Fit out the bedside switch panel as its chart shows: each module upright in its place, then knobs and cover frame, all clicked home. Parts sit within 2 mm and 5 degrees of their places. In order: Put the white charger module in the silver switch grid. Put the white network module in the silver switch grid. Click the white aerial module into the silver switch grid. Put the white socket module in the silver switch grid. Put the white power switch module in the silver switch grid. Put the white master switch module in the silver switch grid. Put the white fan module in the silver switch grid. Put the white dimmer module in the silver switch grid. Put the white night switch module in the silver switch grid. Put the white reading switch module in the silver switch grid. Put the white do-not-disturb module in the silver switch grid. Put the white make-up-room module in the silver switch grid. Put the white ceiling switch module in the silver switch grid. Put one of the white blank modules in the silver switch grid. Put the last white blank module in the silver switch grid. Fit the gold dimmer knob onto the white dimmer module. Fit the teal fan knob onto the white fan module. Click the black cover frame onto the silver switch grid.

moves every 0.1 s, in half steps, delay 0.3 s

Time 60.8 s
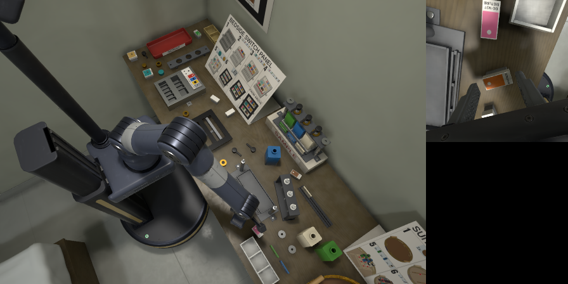C566 R522772292500600500451500413057e479644318

R499504502500500500460
R499500502500500500460
R499500502500500500490
R499500502500500500490
R499500502500500500490
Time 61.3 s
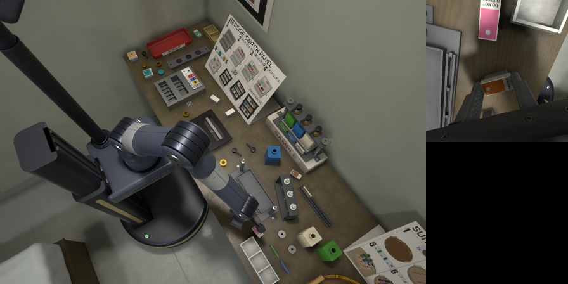C566 R522775291500600500452500412044e481646316

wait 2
R499478502
R499450502
R494418511
R488400526500502500500
R478406549500506500500
R467428570500508500500
R457448593502508501500
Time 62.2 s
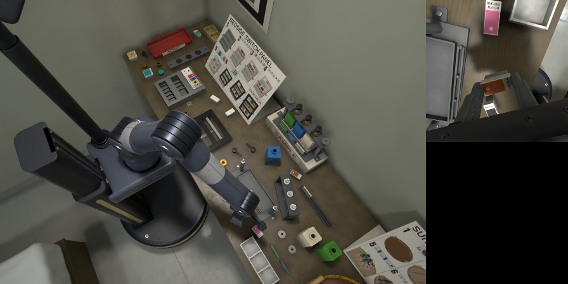C566 R521762293500600500452500413044e476640320

R450462610502510501500
R447476613500510500500
R448484616500510500500
R448490616502512501500
R449496614502512501500
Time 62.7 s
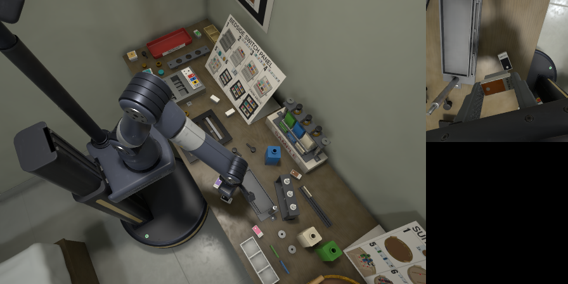C566 R511746317500600499445500417044e460625336

R448502616502510501500
R448506616503510500500
R448510616503512500500
R449510614502512501500
R449512617502510501500
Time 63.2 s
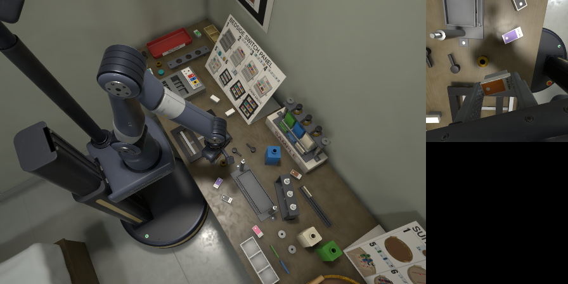C566 R497744348500600499437499423044e446619350

R451514616503510500500
R448516616503510500500
R449516614503510502500
R451516616503512502500
R449516617502512501500
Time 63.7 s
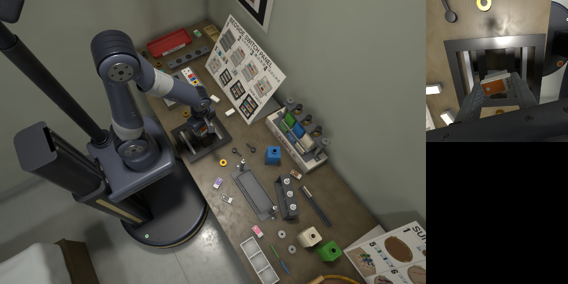C566 R482748383501600499428500430044e441618362

R449516617502510501500
R451516616503510500500
R448518619503512500500
R449518617502512501500
R448516619502510501500
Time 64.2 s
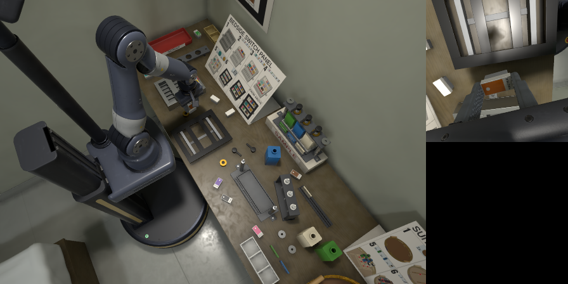C566 R470752411500600499422499437044e441621374

R449514617502510501500
R456514602502510501500
R466512582503508502500
R476510555
R486506532502504501500
